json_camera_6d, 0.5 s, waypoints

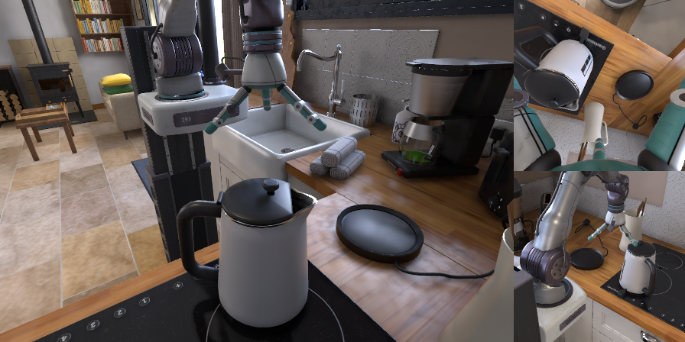R 16 -71 491, 5 91 42, 89 -23 39, 119, tips 0 -101 100, 87 50 100, -87 50 100. Camera 426, -2 -89 -46
{"arm": {"position": [0.016, -0.071, 0.491], "rotation": [-0.447, -0.355, 0.821, 0.893, -0.231, 0.386], "gripper": 0.119, "thumb": [0.000, -0.101, 0.100], "index": [0.087, 0.050, 0.100], "middle": [-0.087, 0.050, 0.100]}}

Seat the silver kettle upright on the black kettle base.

{"arm": {"position": [0.003, -0.009, 0.386], "rotation": [-0.376, -0.314, 0.872, 0.924, -0.200, 0.327], "gripper": 0.119, "thumb": [0.000, -0.101, 0.099], "index": [0.088, 0.051, 0.099], "middle": [-0.088, 0.051, 0.099]}}
